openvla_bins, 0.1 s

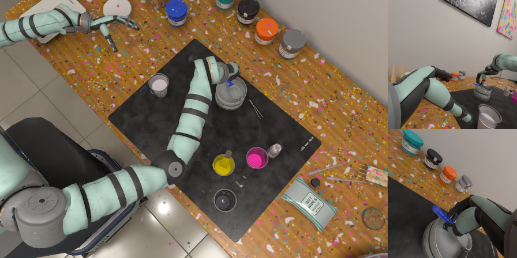R 111 -173 1056, -1 27 96, 85 -50 15, 11, tips 13 28 104, 18 51 105, 3 51 105. L -222 -294 1008, 69 67 26, -71 70 7, 81, tips 13 10 103, 18 -89 104, 3 -89 105. Camera 1808, -1 -30 -95

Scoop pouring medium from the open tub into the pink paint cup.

128 127 126 126 129 128 0 128 128 128 128 128 128 128 128 128 128 128 128 128 128 128 255 128 128 128 128 128 128 128 128 128
